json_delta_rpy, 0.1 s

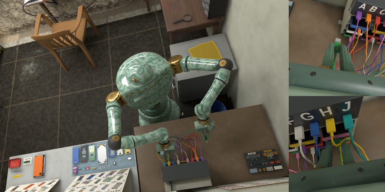R 564 -135 157, 60 -23 -77, -36 -93 0, 19. L 577 139 219, 60 -23 -76, -36 -93 0, 14. Base. Camera 727 -106 1577, -41 3 -91, 48 86 -18

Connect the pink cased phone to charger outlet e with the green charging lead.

{"right": {"position": {"x": -2.1, "y": 0.5, "z": 16.8}}, "left": {"position": {"x": 0.3, "y": -16.2, "z": 0.5}, "grip": 0.00}}
